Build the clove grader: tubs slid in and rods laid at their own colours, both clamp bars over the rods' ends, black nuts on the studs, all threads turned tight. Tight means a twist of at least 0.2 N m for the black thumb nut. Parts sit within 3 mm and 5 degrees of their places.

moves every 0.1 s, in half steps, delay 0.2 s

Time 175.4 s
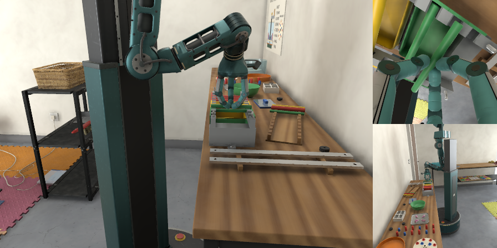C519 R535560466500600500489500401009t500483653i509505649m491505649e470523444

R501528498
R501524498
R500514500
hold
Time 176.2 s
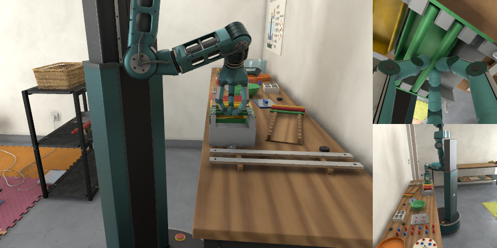C519 R535566465501600500489500401008t500483653i509505649m491505649e469523443

Rt500509495i497498498m503498498
R500496500t500502498i504502501m496502501
Rt500497499i509505503m491505503
Rt500497500i509505504m491505504
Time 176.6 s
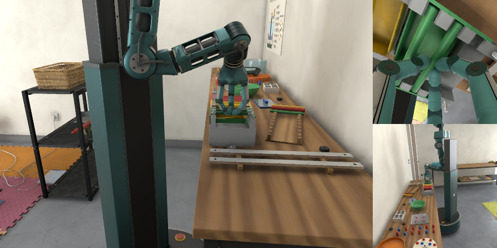C519 R535566465501600500489500401011t500482653i510506649m490506649e469523443

R501494503t500497500i508505503m492505503
R504480505i503502501m497502501
R511468509
R539474529502504501500
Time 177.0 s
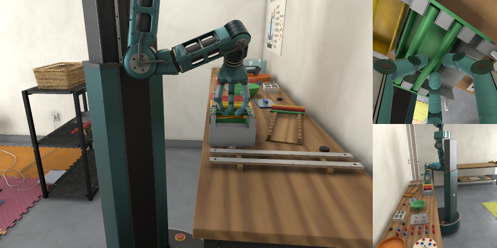C519 R535564466501600500489500401026t500479652i519511653m481511653e469523443

R568490550502508501500
R589498566502510501500
R597500573502512501500
R597506576503512499500
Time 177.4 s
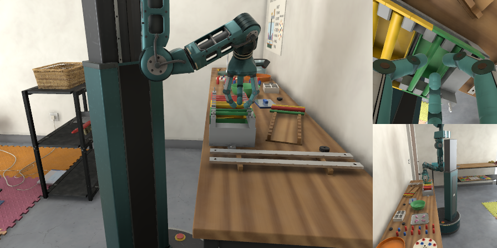C519 R548560476500600501484501401026t500479652i519511653m481511653e484524445

R595510572501512498500
R595514572501512498500
R595518572503510499500
R598520571504510498500
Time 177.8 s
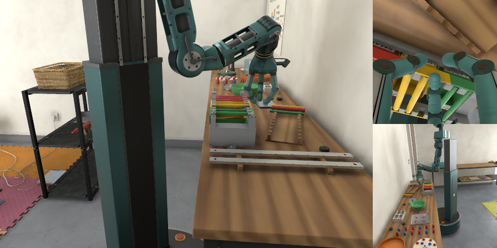C519 R571563494500600501475501403026t500479652i519511653m481511653e504522452

R596520570504512498500
R589518566501512498500
R581516560501510498500
R561512546502508497500
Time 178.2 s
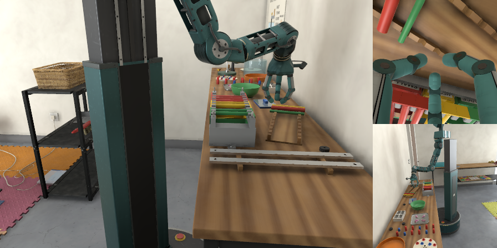C519 R590567509500600502467502406026t500479652i519511653m481511653e523513462

R543510529
R523506513
hold
hold
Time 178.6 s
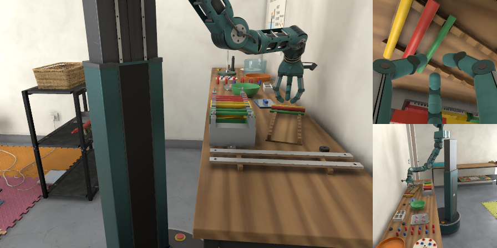C519 R598569515501600503464503407026t500479652i519511653m481511653e533505468

hold
R499518497506502497500
R498536495512502495500
R496544491514500496500
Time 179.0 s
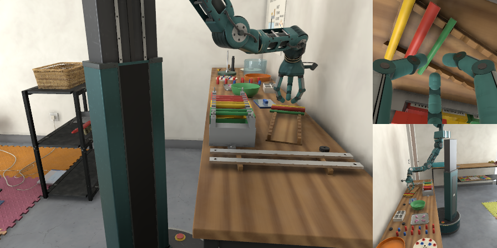C519 R599570515502600505464505407026t500479652i519511653m481511653e532506468

R498542492512500495500
R498540496
R498532499503500499500
R502516501
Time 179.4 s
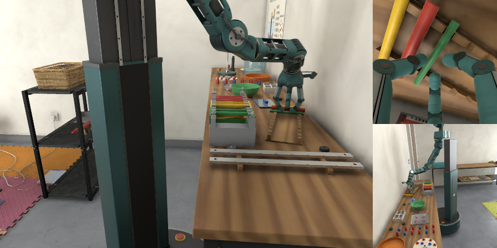C519 R598580514505599512464513408026t500479652i519511653m481511653e530508465

hold
R500500500
hold
Rt500503500i497498500m503498500
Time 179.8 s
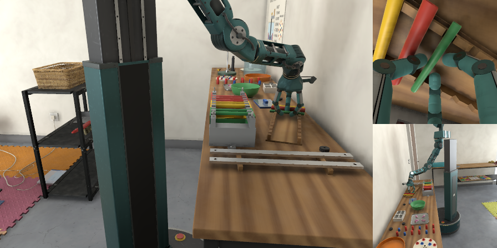C519 R598581514505599513464514408026t500479652i519511653m481511653e531507465

Rt500505500i495497500m505497500
Rt500505500
Rt500499500i495497500m505497500
Rt500503498i497498498m503498498
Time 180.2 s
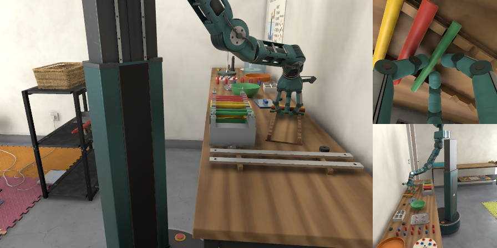C519 R598581514505599513464514408019t500481653i515509653m485509653e531507465

Rt500507497i493496496m506496496
Rt500511495i489494493m510494493
Rt500511495i490494494m510494494
R500498500t500511495i491495495m509495495
